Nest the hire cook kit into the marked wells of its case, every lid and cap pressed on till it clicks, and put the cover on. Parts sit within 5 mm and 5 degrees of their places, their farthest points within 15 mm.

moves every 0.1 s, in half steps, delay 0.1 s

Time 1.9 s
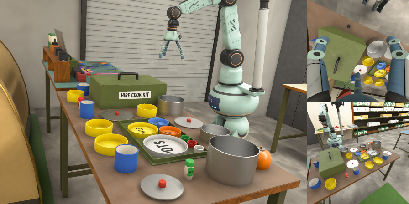C516 R527545669499600500531500405142t500418647i571541647m429541647e607453690

hold
B501501500
B502503501
B504507502
B506511502
B508514502
B509517503
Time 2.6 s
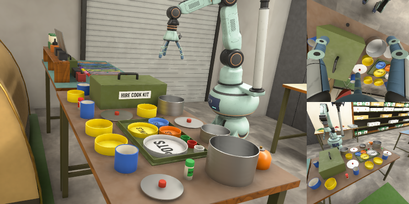C516 R527545665499600500532500405142t500418647i571541647m429541647e606453684

B511521505
B513524505
B514526505
B516528506
B517531507
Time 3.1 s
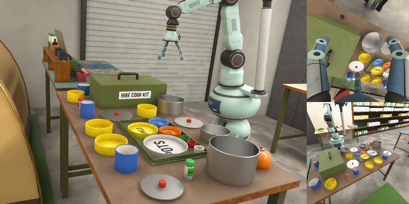C516 R525545649499600500533500406142t500418647i571541647m429541647e603453669

B518533507
B519535507
B520536507
B520537507
B521537508
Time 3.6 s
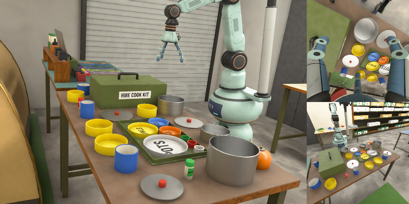C516 R522545625499600500536500407142t500418647i571541647m429541647e600453647

B521538508
B521538508
B521538508
B521538508
B520537507
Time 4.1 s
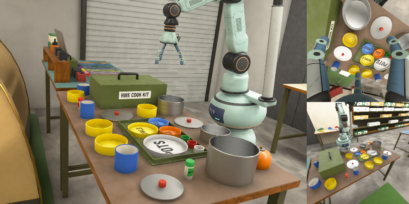C516 R520545598499600500539500408142t500418647i571541647m429541647e597453622

B519536507
B519535507
B519533507
B517530506
B516529506
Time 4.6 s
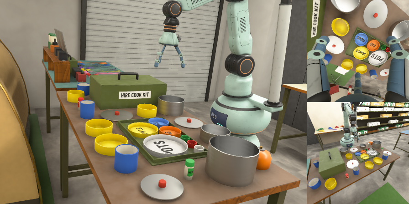C516 R519546573499600500541500409142t500418647i571541647m429541647e596453600

B514526506
B513523505
B511520504
B509518503
B508514503
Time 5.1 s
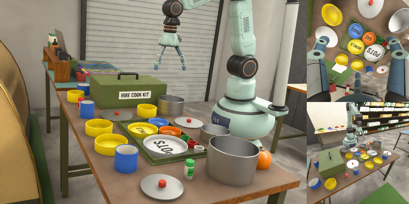C516 R519546556499600500543500410142t500418647i571541647m429541647e595453586

B506511502
B504507502
B502504501
hold
hold
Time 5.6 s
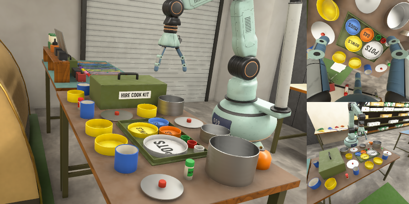C516 R519546551499600500544500410142t500418647i571541647m429541647e595453582

hold
hold
hold
R495496493500502500500
R487496484500506500500
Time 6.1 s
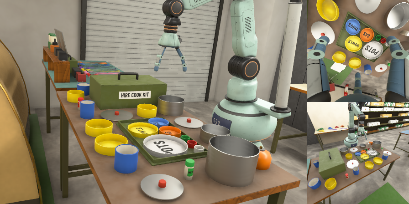C516 R518545550499600500543500410142t500418647i571541647m429541647e594453582

R475514470500510500500
R462536456500514500500
R455552447500518500500
R451560439500520500500
R451562439498522502500
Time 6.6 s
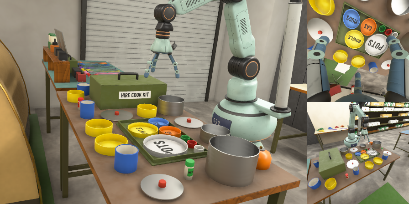C516 R508555538500600500530500404142t500418647i571541647m429541647e580460573

R451562439498520502500
R452562441498520500500
R449564439498520500500
R449562439500520502500
R449562439500522502500
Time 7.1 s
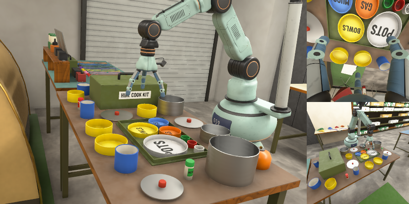C516 R494572521500600500510500401142t500418647i571541647m429541647e563475561

R449564439498522502500
R450562441498520502500
R450562441498520502500
R449562439498520502500
R449564439498520502500
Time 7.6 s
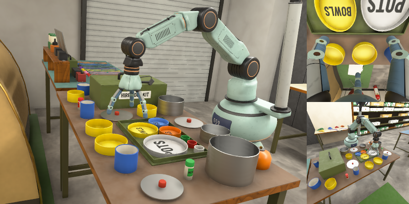C516 R480590505499600500490500401142t500418647i571541647m429541647e549498549

R452562443498520502500
R460558452498518500500
R468550463498512500500
R480538477498506502500
R490528489500504502500
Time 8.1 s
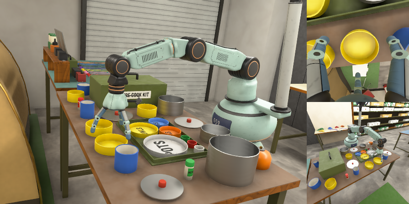C516 R471604493499600499477499403142t500418647i571541647m429541647e542527541

hold
R500504500
hold
R500500500
hold
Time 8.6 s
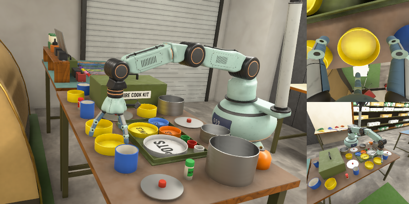C516 R470606493499600500476499403142t500418647i571541647m429541647e542529541

hold
R498518498498500500500
R495534497
R497536496498500500500
R498528498
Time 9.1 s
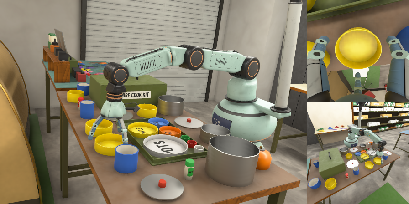C516 R470612492499600499476498403142t500418647i571541647m429541647e541533541

R500516500
hold
hold
hold
Rt500512500i490494500m510494500
hold
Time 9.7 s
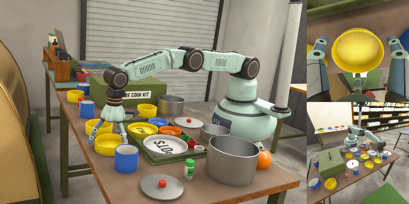C516 R470614492499600498476498403141t500422647i568539647m432539647e541534541

Rt500510499i491495499m509495499
Rt500507499i497499499m503499499
Rt500500501i498499501m502499501
Rt500501502i490494502m510494502
Rt500507503i483489503m518489503
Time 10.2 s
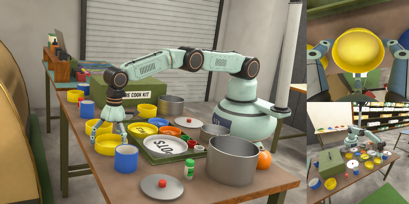C516 R470614492499600498476498403124t500430647i560535647m439535647e541534541

Rt500511502i481489502m519489502
R500494500t500512502i482491502m518491502
R500482500i482492502
R501468504
R506456511500504500500
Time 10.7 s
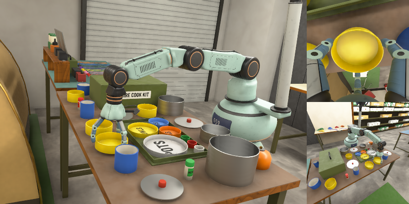C516 R470610492499600498476498403122t500430648i559533647m440533647e542531541

R519454527500510500500
R533464551500516500500
R546476571500522500500
R552484581500526500500
R554486584502528498500
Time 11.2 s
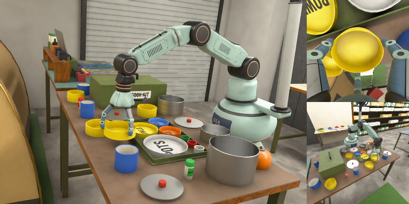C516 R479601507497600498460497409122t500430648i559533647m440533647e547501549

R554488584502528498500
R554490582502528498500
R554490582502528498500
R549494577502524498500
R544502570502522500500
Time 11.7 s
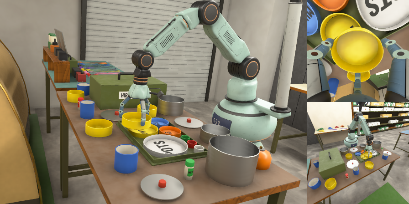C516 R494599529498600499437497422122t500430648i559533647m440533647e555482561

R533510551502518500500
R519516527
R508520511500504498500t500511502i483491502m518490502
R503516504
R500508500
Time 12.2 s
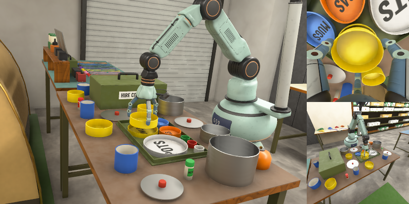C516 R499603537498600499430498428122t500430648i559533647m440533647e556480563

R500502500
hold
R500500500
hold
R498506498502500500500
R498516498
R497526496
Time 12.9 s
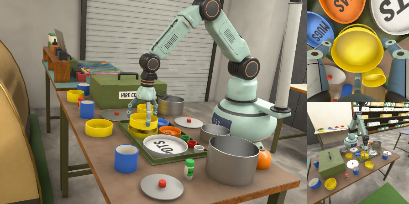C516 R498604537498600500430499428122t500430648i559533647m440533647e555481563

R498534498
R500534500
R500524500
R500512500
Ri483490502m517489502
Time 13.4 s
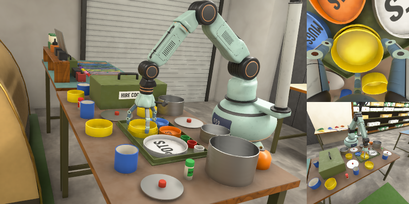C516 R498612537498600500430499428122t500430648i559533647m440533647e552486561

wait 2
Rt500505501i491495501m509495501
Rt500501500i500501500m500501500
R500498500t500498500i502501500m498501500
R500496500t500496500i504502500m497502500
R500486500t500493500i507504500m494504500
R495472497500502500500t500495499
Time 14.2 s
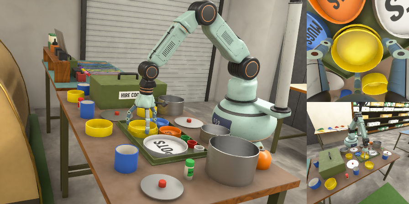C516 R498612537498600500430499428130t500425648i563535647m437535647e553485561

R480464491500508500500i503503500m497503500
R461464484500516500500
R442472477500526500500
R428480471500532498500
R422486468500534498500
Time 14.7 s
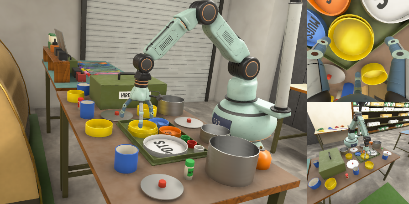C516 R488603532499600500420499440140t500421647i568539647m432539647e550488561

R422492468500534500500
R422496468500536502500
R422496468500536502500
R430496471498530500500
R441498475498524500500
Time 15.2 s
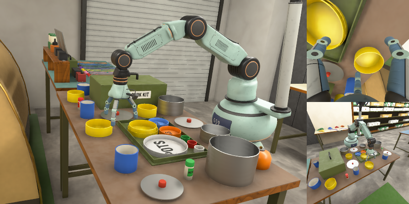C516 R467600524500600500405500469141t500421647i568539647m432539647e540509557

R457498483500518502500
R474498490500512502500
R487498494
hold
hold
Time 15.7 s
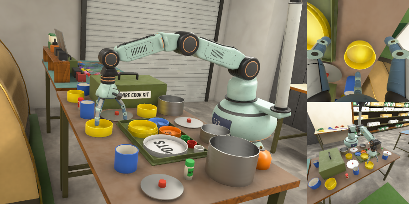C516 R459600521500600500402500481141t500421647i568539647m432539647e536520555

hold
B501497500
B504491500
B507483501
B509478501
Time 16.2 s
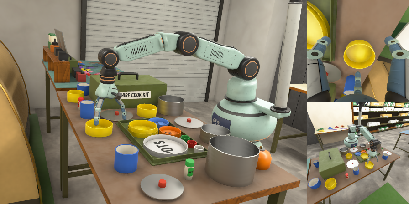C516 R457600522499600500402500481141t500421647i568539647m432539647e533519558

B510477501
B508482501
B504491501
hold
hold
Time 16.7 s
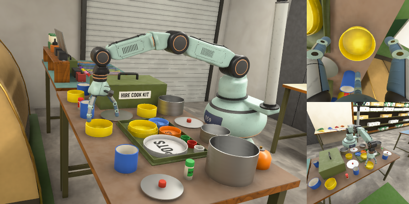C516 R449600529500600500402500481141t500421647i568539647m432539647e527519563

hold
hold
hold
hold
R500512502t500502500i499500500m501500500
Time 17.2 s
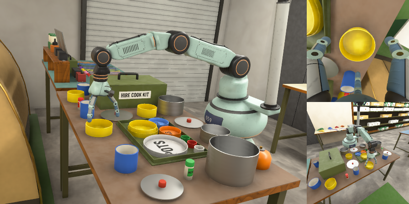C516 R450600528500600500402500480141t500421647i568539647m432539647e527519563

R501524504t500504501i497499501m503498501
R500538502t500508502i491495503m509495503
R500544500t500502501i498499501m502499501
R500538500t500505501i493496502m508496502
R498522500t500510501i487492502m514492502
